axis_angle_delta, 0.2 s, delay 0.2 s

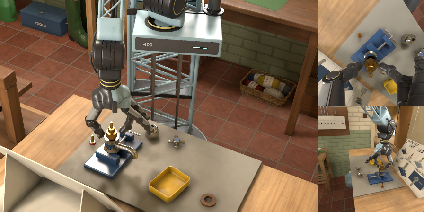R 695 -130 130, 0 0 -100, -32 95 0, 45, tips 0 -35 176, 30 118 163, 0 33 178, -30 116 164. Base. Camera 1825 45 1144, -78 -2 -63, -6 100 4

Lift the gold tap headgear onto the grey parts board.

position: 0.0 0.0 0.0; rotation: 0.00 0.00 -1.00 45.7; thumb: 0.0 0.0 0.0; index: 0.0 0.7 -0.5; middle: 0.0 0.0 0.0; ring: 0.0 0.7 -0.6
base: 0.0 0.0 0.0
